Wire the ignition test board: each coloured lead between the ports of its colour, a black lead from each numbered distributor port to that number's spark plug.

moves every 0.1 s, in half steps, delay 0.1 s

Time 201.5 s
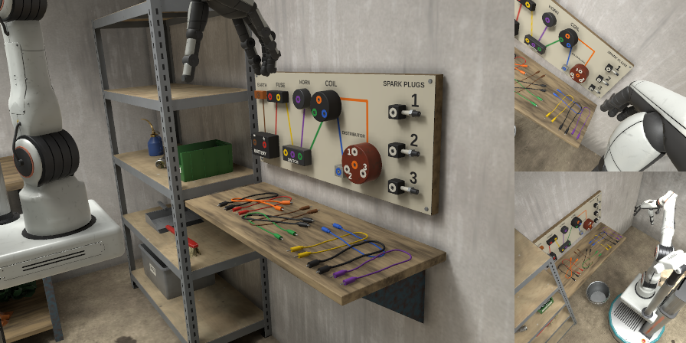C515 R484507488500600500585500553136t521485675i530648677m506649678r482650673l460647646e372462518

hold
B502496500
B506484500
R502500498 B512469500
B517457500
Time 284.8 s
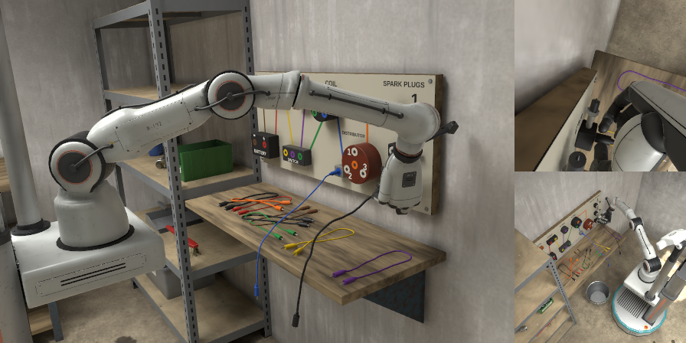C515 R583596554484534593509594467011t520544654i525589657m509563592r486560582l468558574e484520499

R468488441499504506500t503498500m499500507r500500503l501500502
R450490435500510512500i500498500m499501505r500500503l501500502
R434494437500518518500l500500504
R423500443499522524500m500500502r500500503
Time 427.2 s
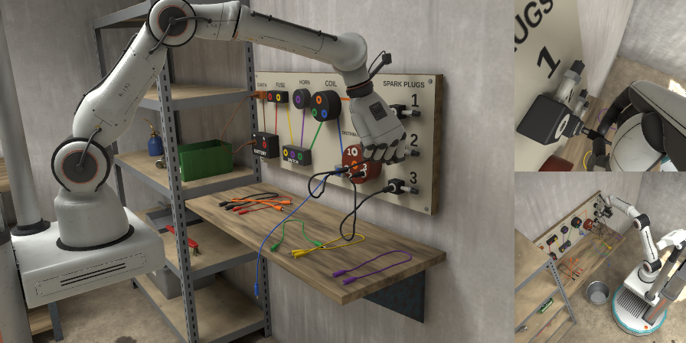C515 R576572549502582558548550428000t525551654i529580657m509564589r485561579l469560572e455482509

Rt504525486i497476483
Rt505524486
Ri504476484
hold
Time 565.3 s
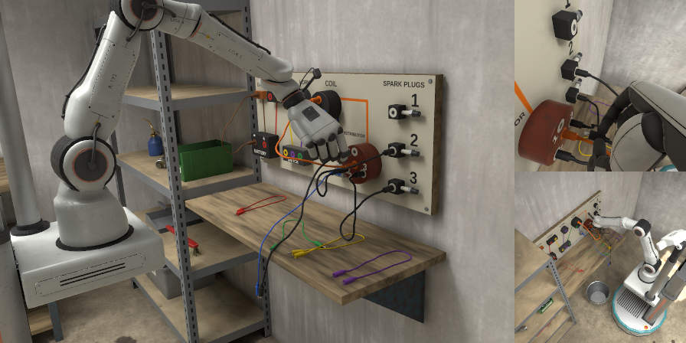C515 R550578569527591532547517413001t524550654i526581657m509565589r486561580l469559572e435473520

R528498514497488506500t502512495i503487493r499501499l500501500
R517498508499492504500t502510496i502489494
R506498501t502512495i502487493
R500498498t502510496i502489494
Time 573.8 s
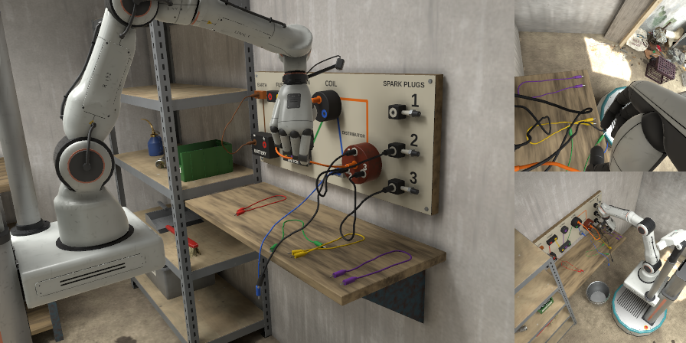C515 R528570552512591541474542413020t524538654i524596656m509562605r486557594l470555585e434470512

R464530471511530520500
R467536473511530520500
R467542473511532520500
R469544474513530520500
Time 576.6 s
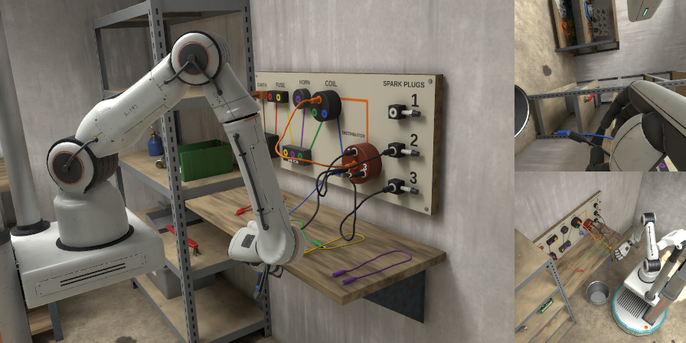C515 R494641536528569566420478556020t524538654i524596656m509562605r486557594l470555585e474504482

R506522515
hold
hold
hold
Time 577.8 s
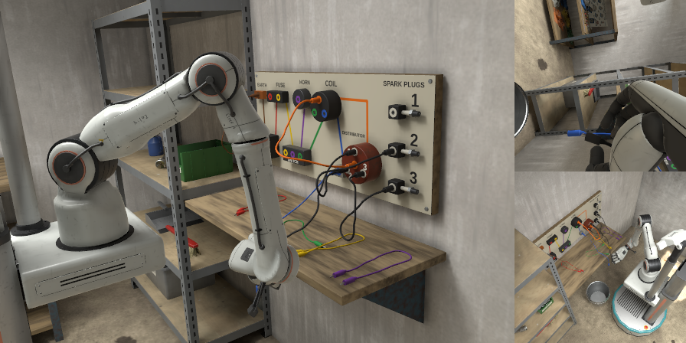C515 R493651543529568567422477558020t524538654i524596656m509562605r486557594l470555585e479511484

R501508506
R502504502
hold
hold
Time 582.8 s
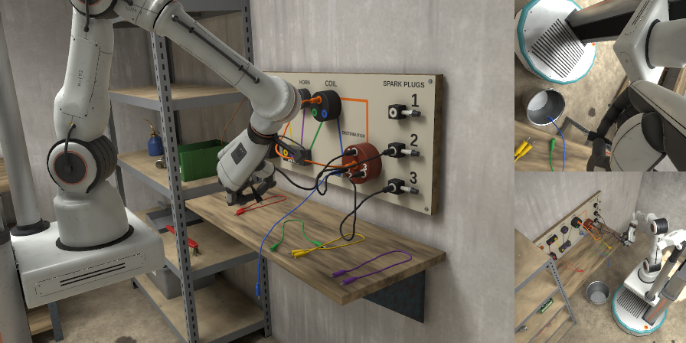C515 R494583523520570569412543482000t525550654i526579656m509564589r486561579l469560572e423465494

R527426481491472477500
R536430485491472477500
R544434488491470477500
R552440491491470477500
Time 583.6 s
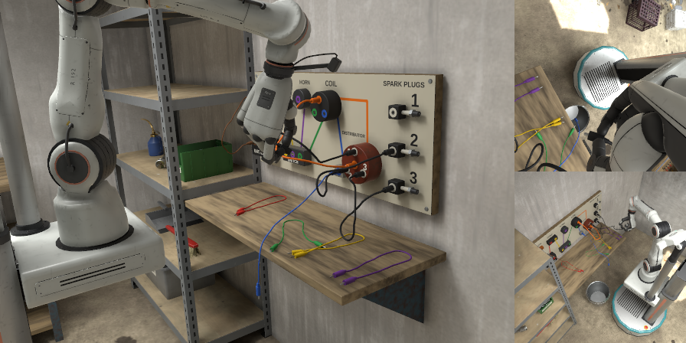C515 R513556519515573567447563443000t525550654i526579656m509564589r486561579l469560572e415463496

R561448496491474475500
R559456500491472475500
R561466508491472475500
R564478519493474475500
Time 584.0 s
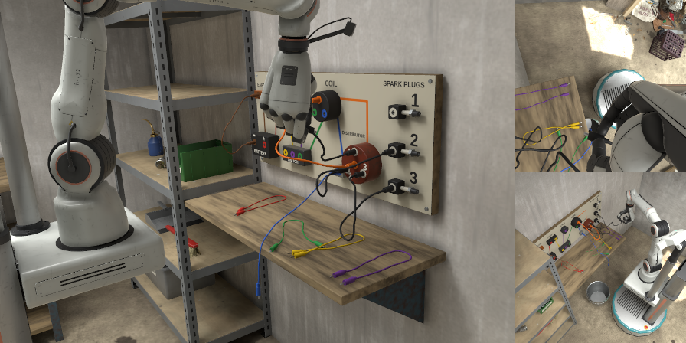C515 R526545519513575565472566430000t525550654i526579656m509564589r486561579l469560572e418464497

R565492525493474475500
R566502533491474475500
R568506537491474475500
R569508540491474475500
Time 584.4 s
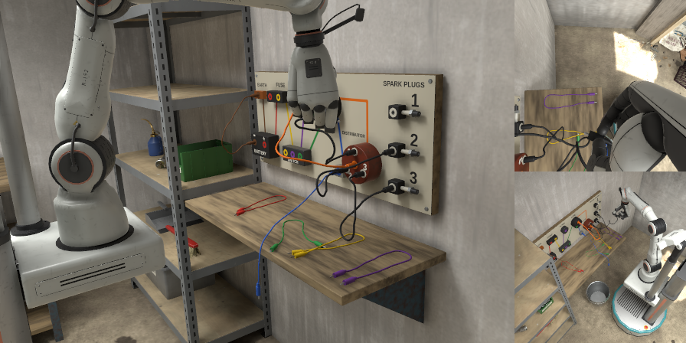C515 R540543526512577563499563423000t525550654i526579656m509564589r486561579l469560572e424465499

R567510539493474475500
R569510542494472473500
R565510539493474475500
R562508535493478477500
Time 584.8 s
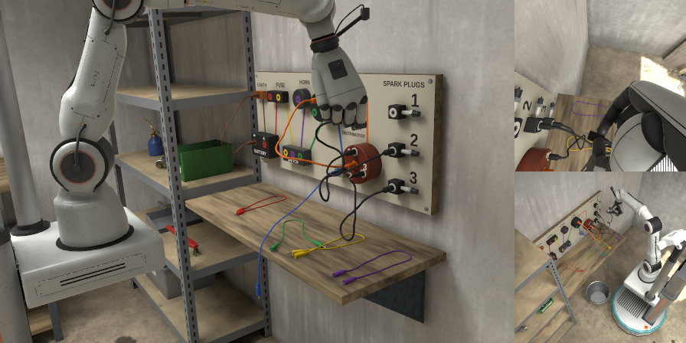C515 R555545535512579561527556422000t525550654i526579656m509564589r486561579l469560572e431468501

R554506531496484481500
R545504526499492490500
R532504516501498494500
Rt504524487i505478487
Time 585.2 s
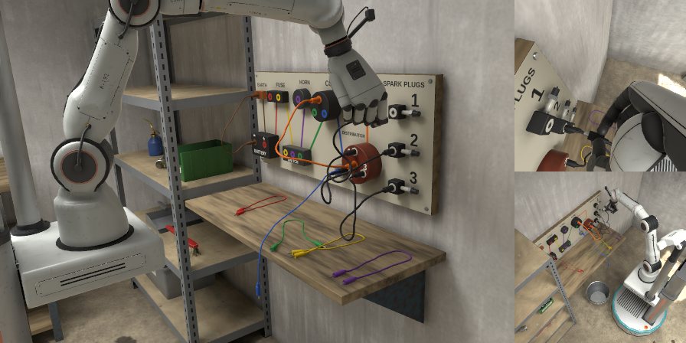C515 R567546542513579559540550424000t525550654i526579656m509564589r486561579l469560572e438471504

Ri505478486
Rm500500499
Rt503520490i504482490m500501498r500501499l500500499
Rt502515492i503486492m500501497r500502498l500501498
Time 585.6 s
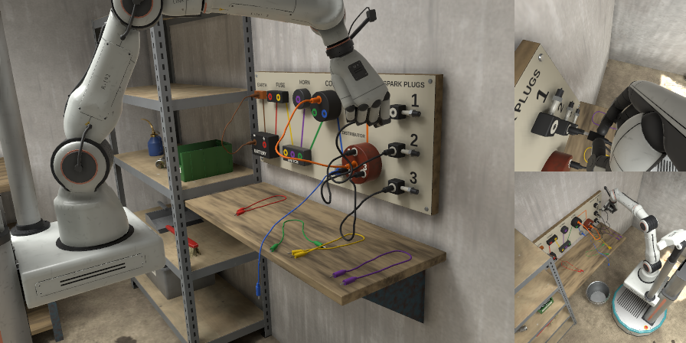C515 R568546543515579560541550424000t525550654i526579656m509564589r486561579l469560572e439471505

R510500503500498500500t502512495i502490495m500501498
R526500514500494502500m500500501r499501500l501500500
R537502523497492504500r499500501
R539502523497492504500t502513494i502488494m500499502r500499501l501499502
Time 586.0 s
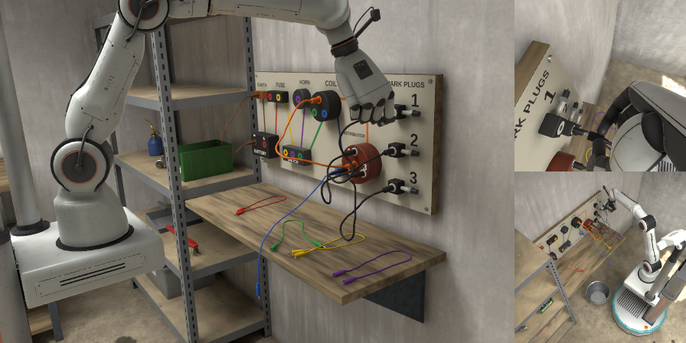C515 R571546545512579560542550425001t525550655i526579657m509565587r486562578l468560570e442473505

R532500518500494502500t502516492i503486492
R521500511502496500500t502518490i503483490
R511500506t503521489i504481489
Rt503522488i500480487
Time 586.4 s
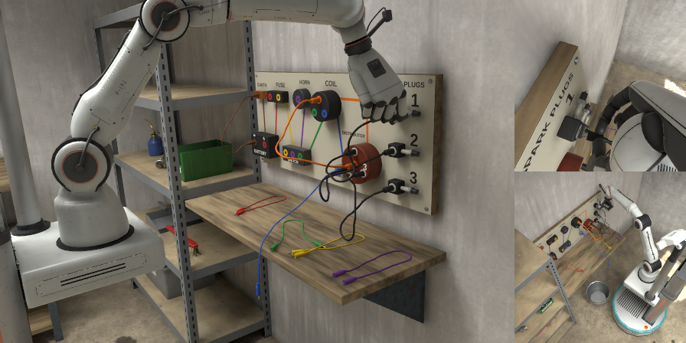C515 R577547549508580559545550426000t524550655i534578657m509564588r486561579l469560572e451479508

R501500496500500500500t505519490i496483489
Rt505514493i501487493m500501498r499501498l500501499
Rt504512494i501489494m500501499r499501499
Rl501500500
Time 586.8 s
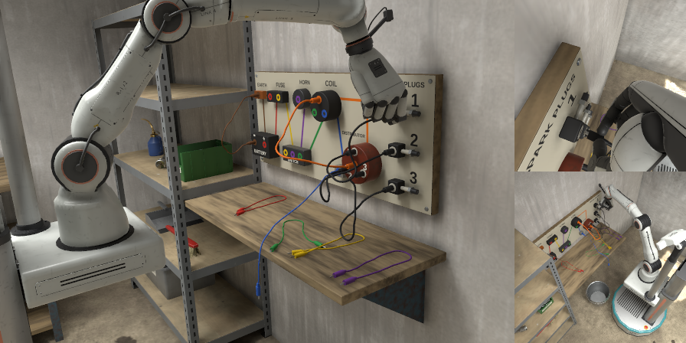C515 R578547550508580559545550426000t524550654i526579657m509565587r486562578l468560571e452480508

Rm500499501r500500501
hold
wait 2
R498498498500498500500
R499498496497494504500
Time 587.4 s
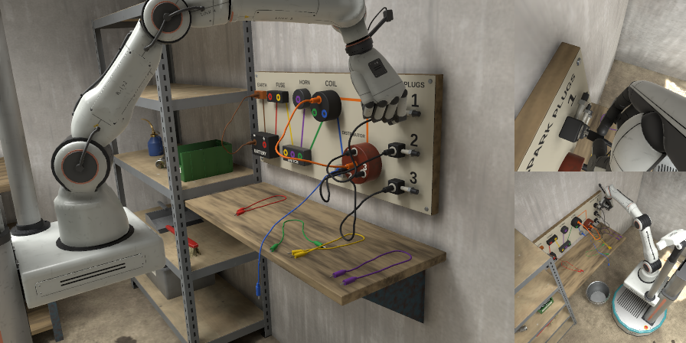C515 R578547550508580559545550426000t524550655i526579657m509564588r486562579l469560572e452480508

R499498496495490509500
R499498496495492509500
R499498496495494507500t504515493i503487493m500500501
hold
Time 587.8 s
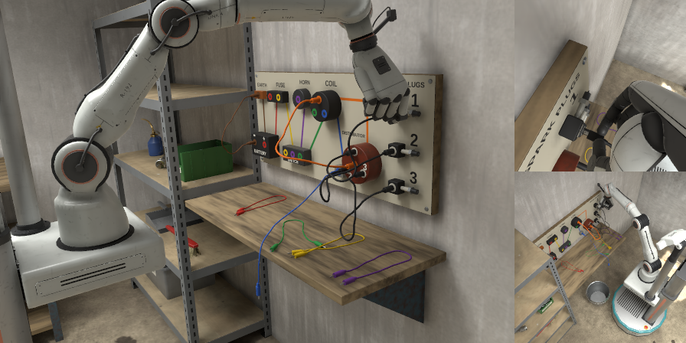C515 R577546549501583556546550427000t524550655i526579657m509564588r486562579l469560572e456482509

R498502498500498502500t504512494i502490494
hold
Ri501489494
hold
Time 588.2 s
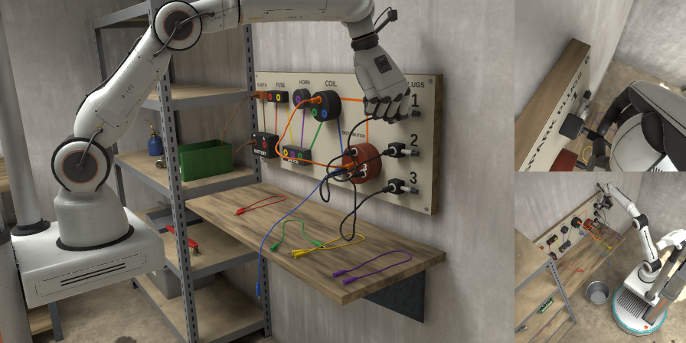C515 R577546549498583556547550427000t525550654i526579657m509564589r486562579l469560572e457484510

hold
R502498498
R506496501
R506498503
R504500501
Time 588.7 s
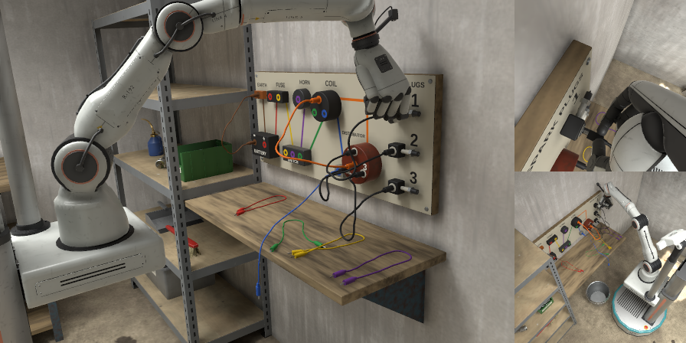C515 R578546550499583556547550427000t525550655i526579657m509564589r486562579l469560572e458484510

R504500501
hold
R504500501t503513494
R506500501t503515492i502487492
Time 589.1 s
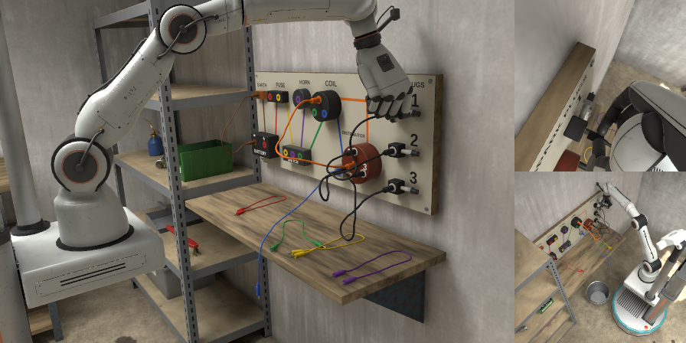C515 R579546550498583556546550427000t525550655i526579657m509564589r486562579l469560572e459486510

R506502501t504518491i503484491
R504502503t505521489i504482489
R504502503t505523487i504480487
Rt505526486i505477486
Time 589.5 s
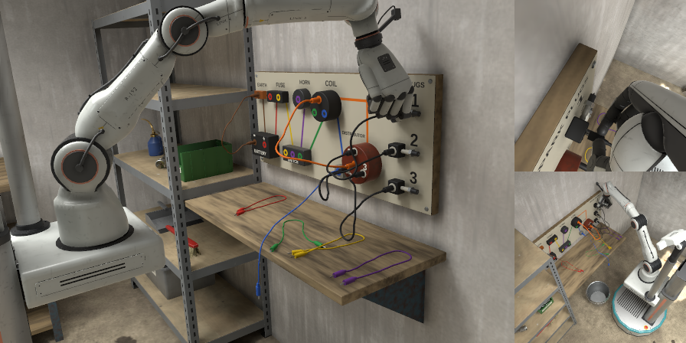C515 R580546551499583556546550427000t525550654i526579657m509564589r486562579l469560572e460487511

R498500498i505477485
R496500497
Rt505526485
hold
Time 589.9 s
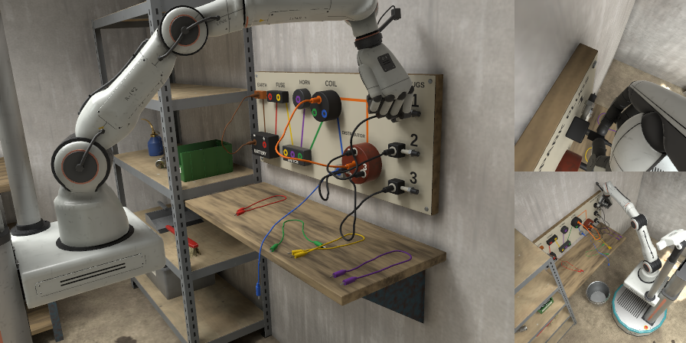C515 R580546551499583556546550427000t525550655i526579657m509564589r486562579l469560572e460486511

hold
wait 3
R498500498500502502500
R498500500498506502500
R502500502497506504500
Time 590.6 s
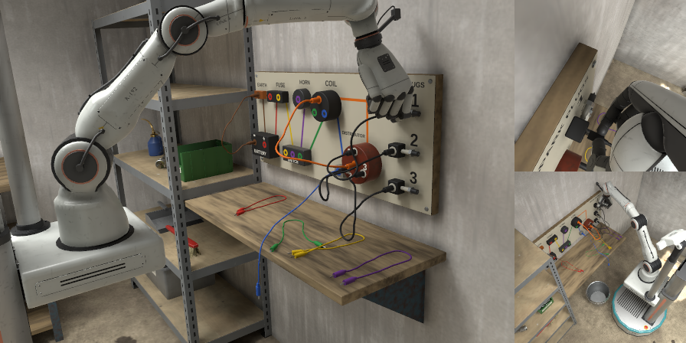C515 R579546551499583556546550426000t525550655i526579657m509564589r486562579l469560572e460487511

R504498503499506504500
R508500503500504502500
R509500505
R511502508
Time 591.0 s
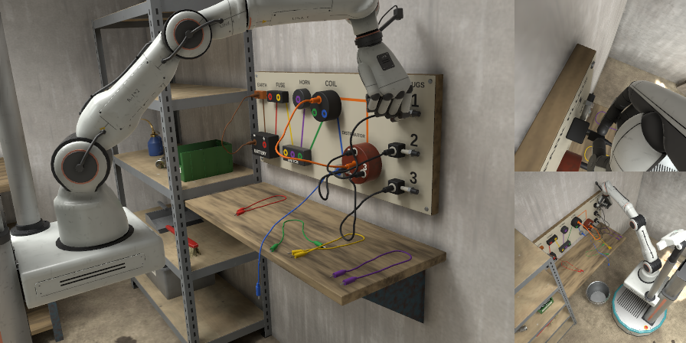C515 R580545551500584555541550424000t524550655i526579657m509564589r486562579l469560572e462489512

R513502508t504525486i505476484
R513502508
R513502508
R513502510
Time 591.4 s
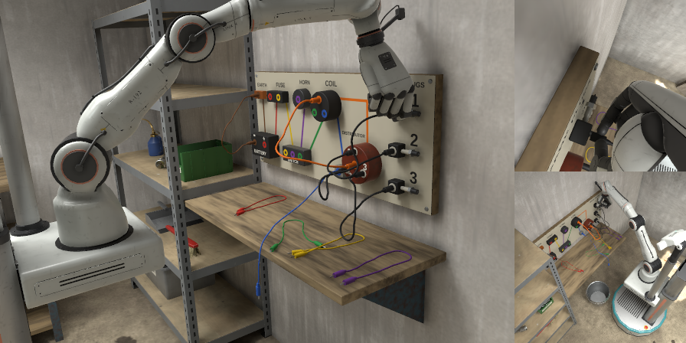C515 R581545552500584554541550424000t521551654i526580657m509564589r486562579l469560572e464491513

R511500508
hold
hold
hold
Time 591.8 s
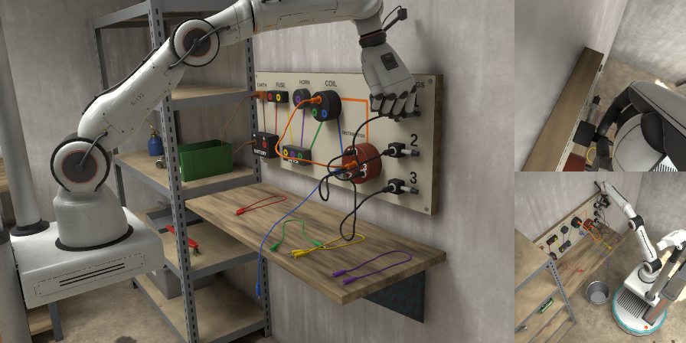C515 R582546553500584555541550424000t518551654i526580658m509564589r486562579l469560572e466493513

R504500503t505512494i502486492
R502500500t501500500i500499500l500500501
R500500500t500499500i500501500l500500501
R498500498t500498500i500502500l501500500
Rt500497500i500502500l500500499
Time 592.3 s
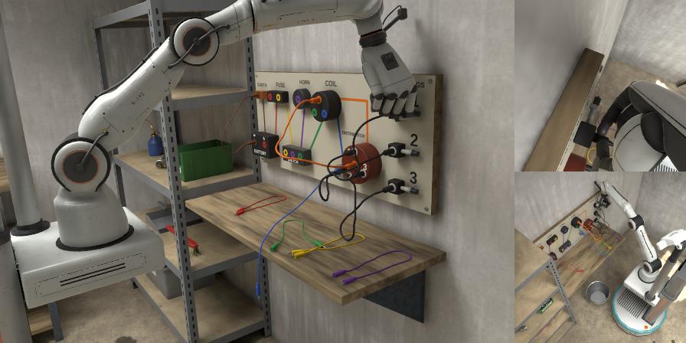C515 R583545553500584555541550424000t518551654i526581658m509564589r486562579l468560572e465492513

Rt500497500i500503500
Rt503494500i500508499m500499506r500497504l501497503
R495500493t504497501i499507499m500499508r500498504l502496506
R488488482t505499501i499504499m500499508r500497509l501498506
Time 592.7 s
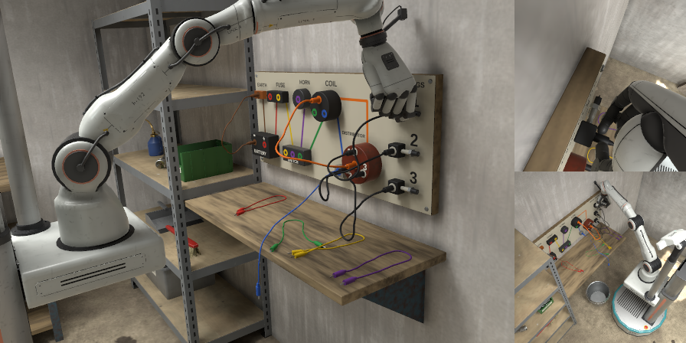C515 R583546553499584554541550424006t518547654i526585657m509564590r486561580l468559572e465492513

R478476467500498500500i499499500m500500509r500499505l501499504
R464470455500494498500t503501500m500499508l501499507
R450474449502488498500m500500503r500500503l501499506
R439480445504480497500m500500503l501500505
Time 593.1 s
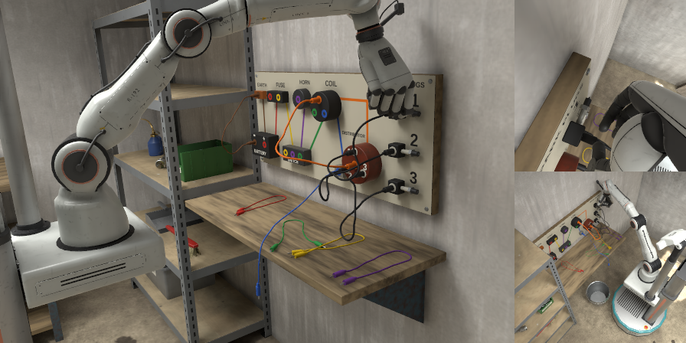C515 R579542547499584555543550425008t523546655i525588657m509562602r486559587l469556579e460486510

R434490447504472497500m500500502r500500503
R427496446504468497500r500500503
R421500445504464497500
R419500445505464495500r500499502
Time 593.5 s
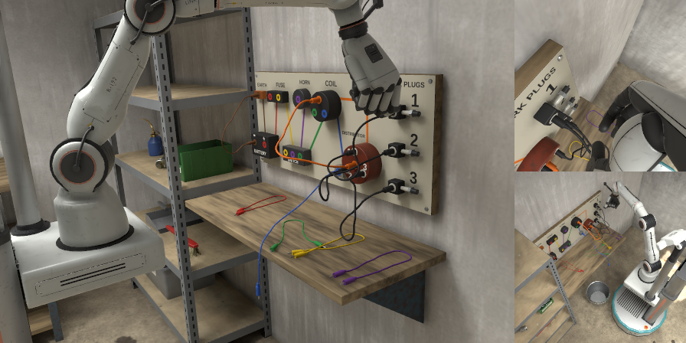C515 R564539537491582557558551436007t524546654i525588657m509562604r486558591l470556584e444474502

R424500447505466495500r500499502
R426500448504468497500
R430498450504470497500
R432492453504470497500
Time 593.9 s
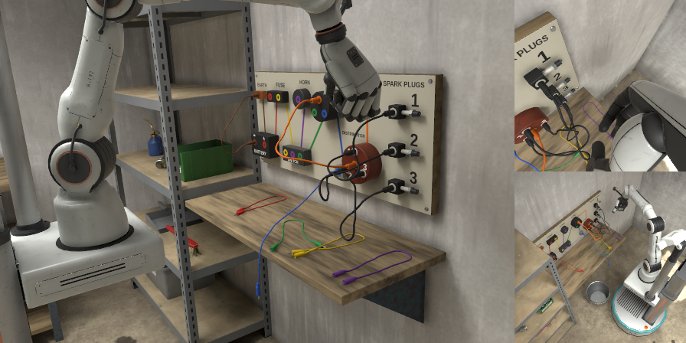C515 R547539526480580556575550456007t524546654i525588657m509562605r486557593l470556584e428467497

R435486455504470497500
R439476458504470497500
R443468460504470499500
R444460464504470499500
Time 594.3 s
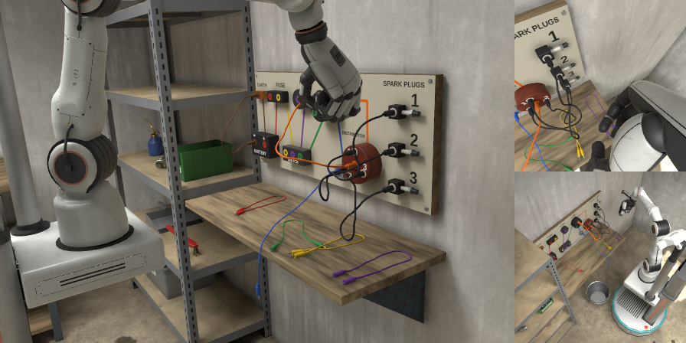C515 R532536516471579554584548475007t524546654i525588657m509562605r486557594l470556584e418464495

R446458469504468497500
R448470485506466497500
R447488505506464497500
R447514531506462497500
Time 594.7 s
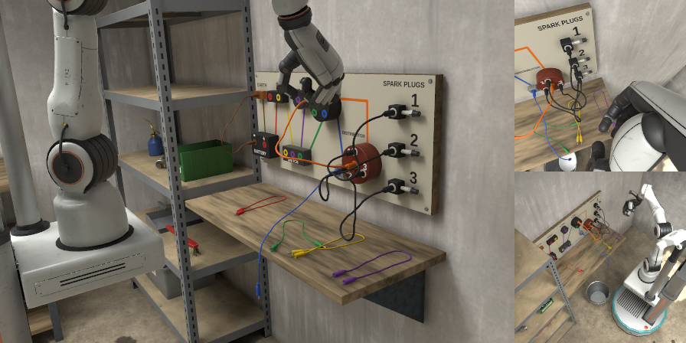C515 R520528511462579548589545497007t524546654i525588657m509562605r486557594l470556584e412463494

R450534554506460497500
R454548571506460497500
R456554575506462497500
R456554575507464495500
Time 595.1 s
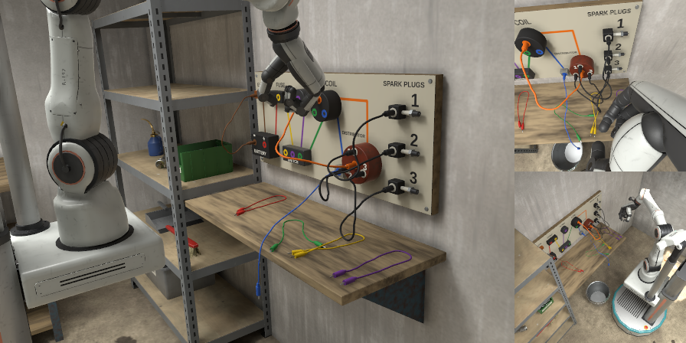C515 R509534521452579539588541524007t524546654i525588657m509562605r486557594l470556584e408463495

R454554575509464495500
R454554575509464495500
R456554575507464495500
R455556577507464493500
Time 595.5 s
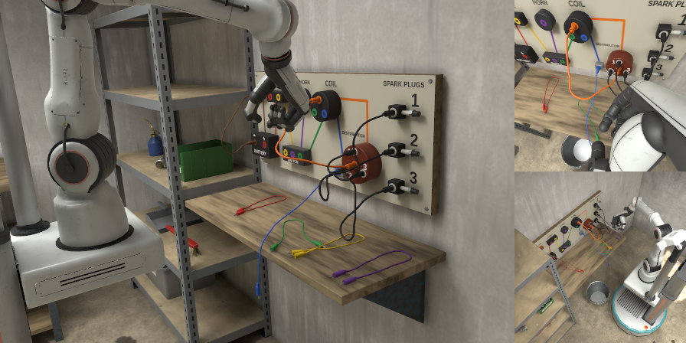C515 R498546537445579529579536550007t524546654i525588657m509562605r486557594l470556584e408463497

R453556576507466493500
R451556578509464493500
R453554576509464495500
R453556578509464495500
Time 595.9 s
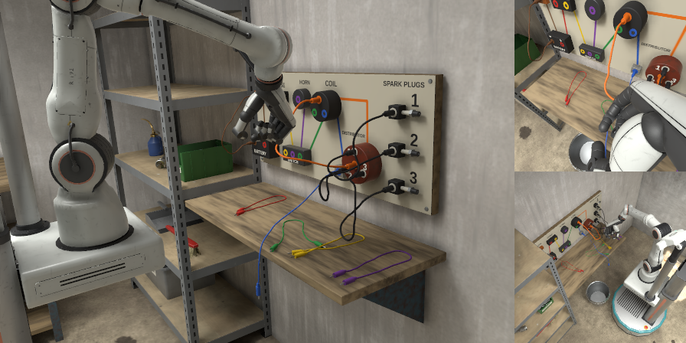C515 R488558553443580516563530571007t524546654i525588657m509562605r486557594l470556584e411463498

R453554576507466493500
R452552574507466493500
R451554576509464493500
R451556578509464493500
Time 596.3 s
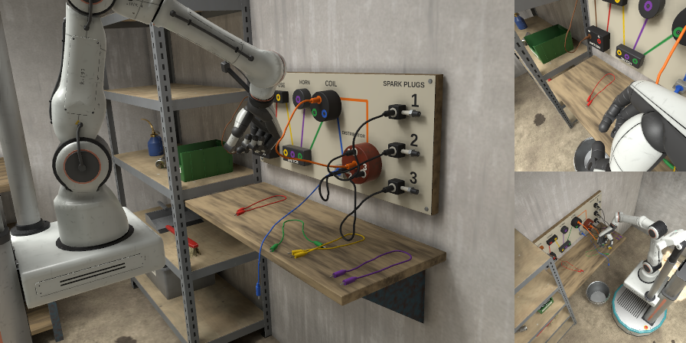C515 R478570570443582504542525587007t524546654i525588657m509562605r486557594l470556584e418464503

R451556578509466495500
R451554576509466495500
R451554576509466493500
R451554578509464493500
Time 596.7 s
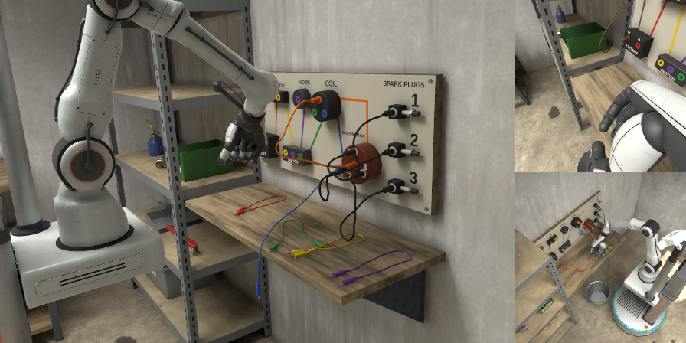C515 R468582586447584493516519597007t524546654i525588657m509562605r486557594l470556584e426467511

R451554576509464493500
R451554576509466493500
R451554576509466493500
R458554573509464493500
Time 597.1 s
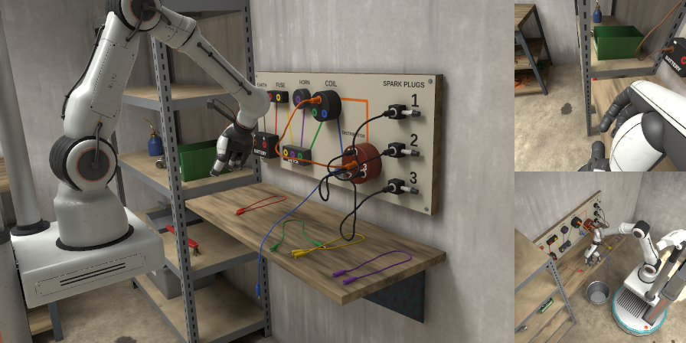C515 R457594602455587483489514598007t524546654i525588657m509562605r486557594l470556584e433473524

R470556571509464495500
R498558562509466495500
R525560556509466495500
R548560549509464493500
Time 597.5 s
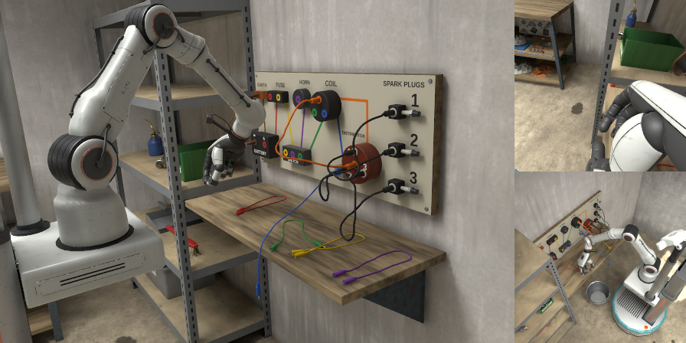C515 R452606617464590476463510592007t524546654i525588657m509562605r486557594l470556584e439483540

R559556544507466493500
R559546538507470495500
R558538536507472495500
R554534533507474495500
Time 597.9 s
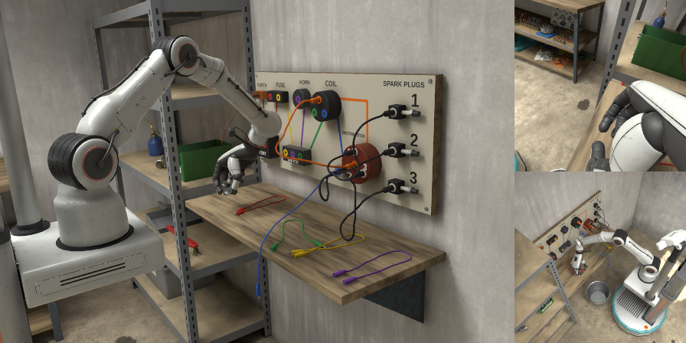C515 R464618627474592472441508580007t524546654i525588657m509562605r486557594l470556584e449502553

R548532531507476495500
R543532526505480495500
R538530521503486496500
R526526514502494498500
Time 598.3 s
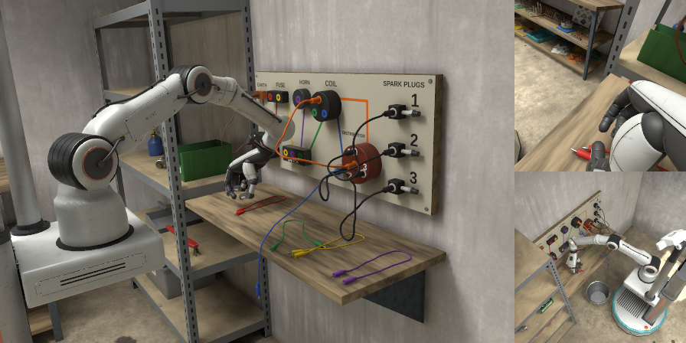C515 R476625635482594472427507568007t524546654i525588657m509562605r486557594l470556584e455520560

R517520508502498498500
R510510503
hold
hold
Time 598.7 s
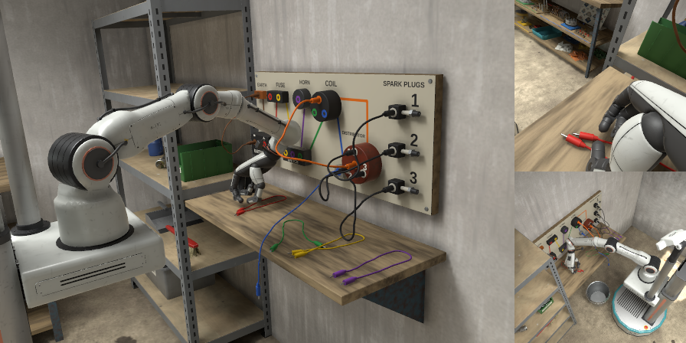C515 R480630638484594471425507566007t524546654i525588657m509562605r486557594l470556584e457531562

hold
hold
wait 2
R497498496
hold
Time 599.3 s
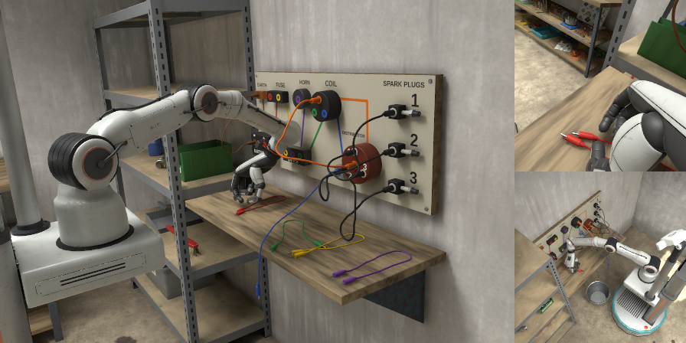C515 R481630638484595472425507566007t524546654i525588657m509562605r486557594l470556584e457530562

hold
hold
R497500496
R493500493
R489502492
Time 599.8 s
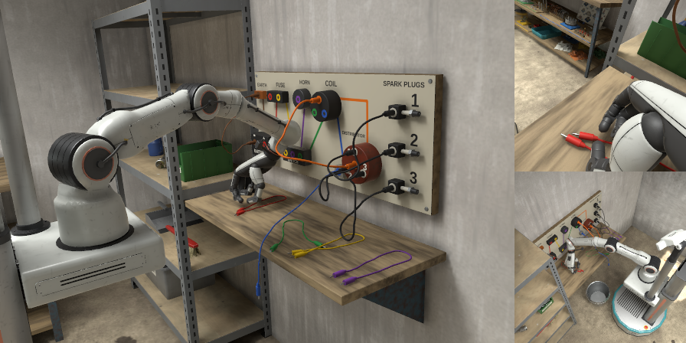C515 R480630638484595472425507566007t524546654i525588657m509562605r486557594l470556584e457530562

R487502494
R487502494500498500500
R489502494
R491504493
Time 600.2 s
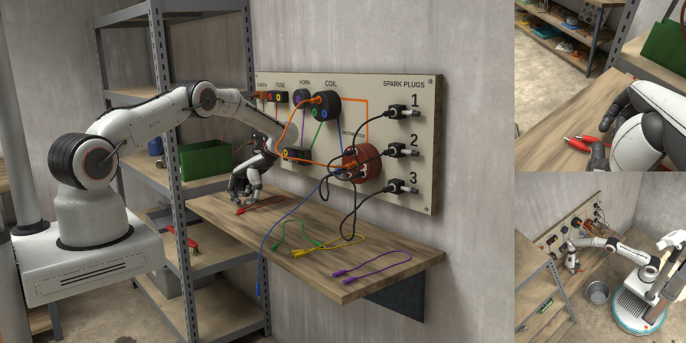C515 R478631637484595472424507565007t524546654i525588657m509562605r486557594l470556584e456527562

R491506493
R493508493
R495510493
R497512494
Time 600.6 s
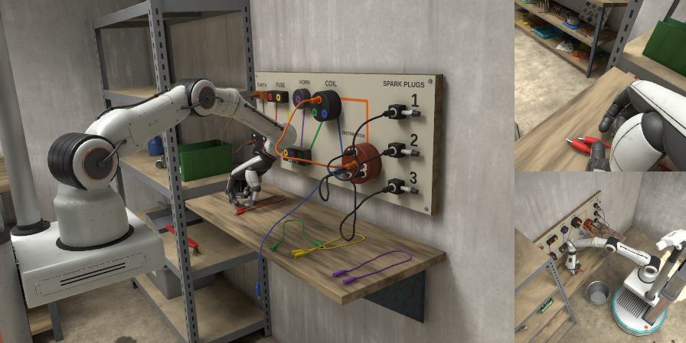C515 R477632636484595472424507565007t524546654i525588657m509562605r486557594l470556584e456527562

R497510494
R497508496
R499508496
R499510496
